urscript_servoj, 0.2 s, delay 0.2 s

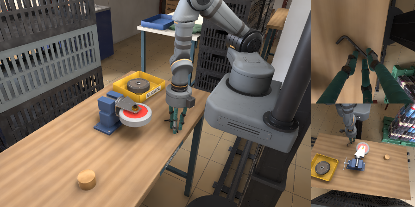R joints 64 -115 46 135 11 -1 -94, 292 61 14, 0 -1 -100, -71 -71 0, 28. Torso joints 872. Base. Camera -8 778 649, 41 -73 -55, -86 -50 2
servoj([1.1195, -2.0150, 0.8065, 2.3548, 0.1882, -0.0175, -1.6399])
rq_move(200)
set_torso([0.872])
set_base([0.000, 0.000, 0.0000])

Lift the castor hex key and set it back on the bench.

servoj([1.0214, -1.9436, 0.7157, 2.4390, 0.2064, -0.0121, -1.6352])
rq_move(154)
set_base([0.000, 0.000, 0.0001])
